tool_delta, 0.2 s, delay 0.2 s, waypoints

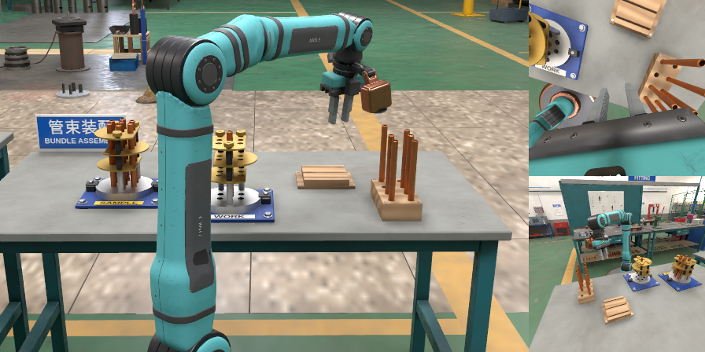R 189 427 1732, -9 98 16, 85 -1 53, 30. Base. Camera 680, 0 32 95, 100 0 0

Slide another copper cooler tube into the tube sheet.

R435597498497506518499 B500500500
